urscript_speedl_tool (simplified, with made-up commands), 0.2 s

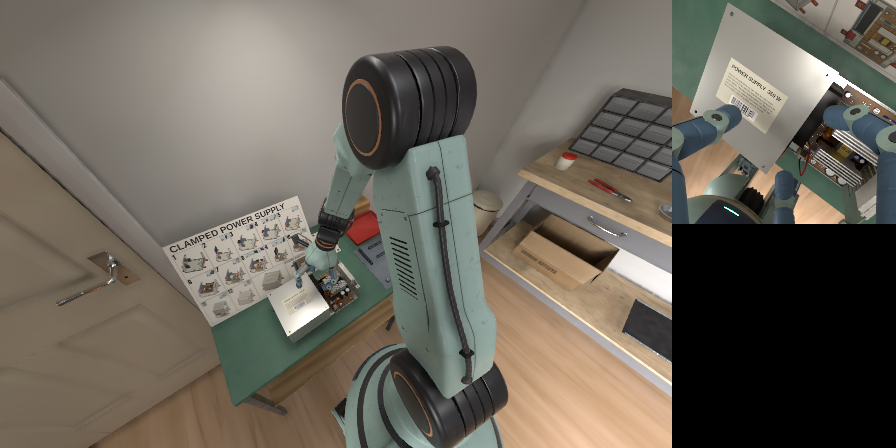R -71 628 352, -28 94 -19, 78 34 53, 75, tips 0 -47 146, 39 22 147, -38 22 147. Base. Camera 769, 0 73 68, 100 0 0

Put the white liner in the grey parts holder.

speedl(in_tool([0.174, 0.149, -0.121, -0.27, -0.01, 0.06]), a=5)
rq_move(157)
set_thumb([0.000, 0.048, 0.000])
set_index([-0.026, -0.015, 0.002])
set_middle([0.029, -0.016, 0.000])
set_base([0.000, 0.000, 0.00])
